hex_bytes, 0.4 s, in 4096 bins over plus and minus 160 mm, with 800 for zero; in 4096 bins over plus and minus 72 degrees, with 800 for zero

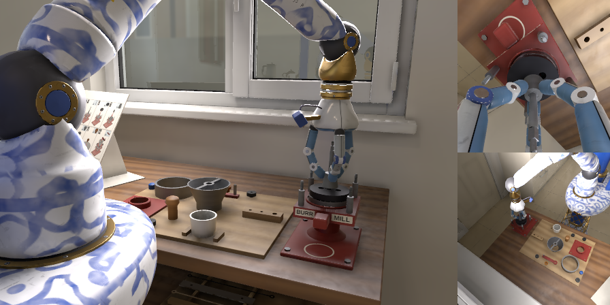R 205 212 729, 0 100 0, -2 0 100, 18, tips 0 -17 146, 14 8 146, -15 9 146. Camera 352, 0 23 97, 100 0 0

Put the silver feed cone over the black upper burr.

800801842800800800F1F8007378628FD88589A70189B8A6
